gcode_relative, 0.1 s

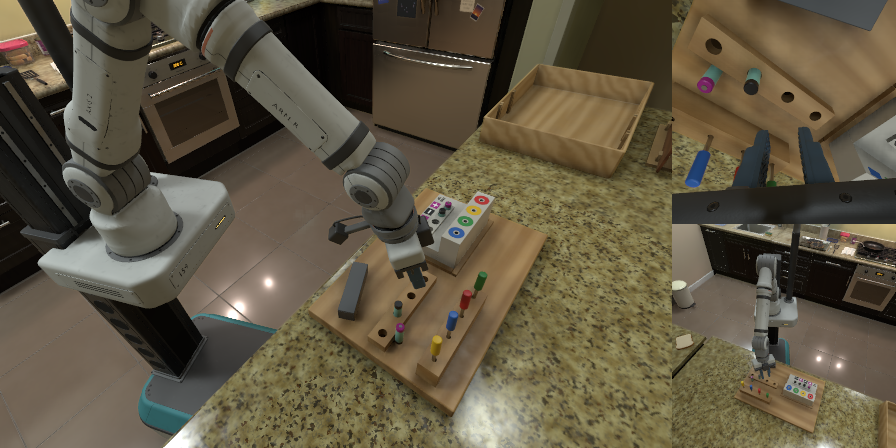R 656 -6 118, 29 11 -95, -37 93 0, 26. Camera 665 -398 601, -25 68 -69, 96 29 -7

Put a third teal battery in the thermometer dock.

G91 G1 X-3.4 Y-20.4 Z-1.9 A0.1 B0.0 C-0.7 S26.1
